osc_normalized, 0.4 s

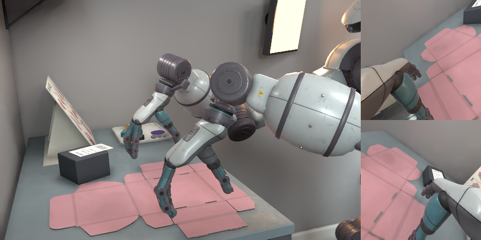R 894 -43 929, -15 -2 -99, 98 9 -15, 119, tips 21 -16 150, 30 128 154, 6 129 154. L 860 374 932, -15 -1 -99, -98 -11 15, 113, tips 21 14 151, 30 -119 154, 6 -119 154. Base. Camera 1026 1145 1283, -18 -96 -22, -98 19 -5

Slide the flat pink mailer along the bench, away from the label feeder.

[-0.001, 0.000, -0.040, -0.011, 0.005, 0.001, -1.00, -0.001, 0.047, 0.020, 0.000, -0.011, 0.003, 0.000, -0.006, 0.002, 0.002, -0.002, -0.050, 0.000, 0.000, 0.000, -0.63, 0.000, -0.054, 0.001, 0.000, 0.010, -0.001, 0.000, 0.015, -0.001, 0.000, 0.000, 0.000]
